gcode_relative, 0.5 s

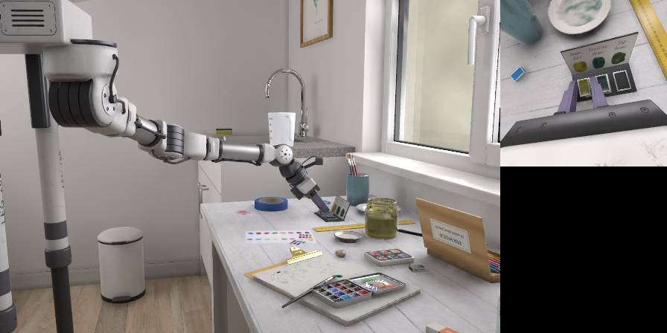R 834 474 23, 63 6 -77, 10 -100 0, 24. Base. Camera 482 -920 367, 9 99 -15, 100 -9 -1

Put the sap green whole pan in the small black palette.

G91 G1 X2.4 Y-28.7 Z31.3 A0.0 B0.0 C0.0 S24.2
